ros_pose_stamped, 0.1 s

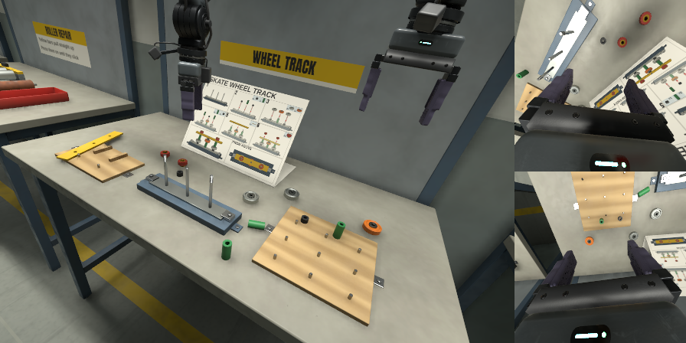R 387 -426 1176, 0 0 -100, 0 100 0, 94. L 412 43 1058, 0 -2 -100, 90 43 -1, 94. Base. Camera -109 -365 1255, 82 30 -49, 41 -90 14
right_pose: {position: {x: 0.3868, y: -0.4257, z: 1.1756}, orientation: {x: 0.000, y: -1.000, z: 0.000, w: 0.000}}
right_gripper: {position: 0.0940}
left_pose: {position: {x: 0.4115, y: 0.0426, z: 1.0579}, orientation: {x: 0.534, y: 0.845, z: -0.007, w: 0.005}}
left_gripper: {position: 0.0940}
base: {forward: 0.0000, left: 0.0000, turn_left: 0.000}

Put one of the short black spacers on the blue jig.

right_pose: {position: {x: 0.3872, y: -0.4259, z: 1.1758}, orientation: {x: 0.000, y: -1.000, z: 0.000, w: 0.000}}
left_pose: {position: {x: 0.4101, y: 0.0484, z: 1.0549}, orientation: {x: 0.459, y: 0.889, z: -0.007, w: 0.005}}
